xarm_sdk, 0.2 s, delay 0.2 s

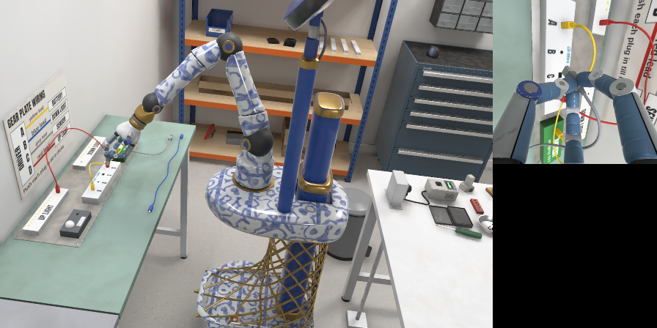R 581 54 989, 58 24 -78, 79 -39 47, 5, tips 0 -6 143, 12 4 145, -12 3 145. Base. Camera 44 1389 1895, 3 -84 -55, -99 -9 9
arm.set_servo_cartesian([581.4, 54.5, 989.0, 148.9, -24.6, 77.7])
arm.set_gripper_position(29)
arm.move_thumb(0.0, -5.8, 143.1)
arm.move_index(12.1, 3.6, 144.8)
arm.move_middle(-12.4, 3.5, 144.8)
base.move(0.0, 0.0, 0.0)

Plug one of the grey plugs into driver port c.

arm.set_servo_cartesian([608.8, 37.1, 969.7, 142.7, -5.1, 88.9])
arm.set_gripper_position(52)
arm.move_thumb(0.0, -0.8, 140.2)
arm.move_index(-17.9, -4.4, 123.8)
arm.move_middle(17.6, -3.6, 123.8)
base.move(0.1, 0.0, 0.0)
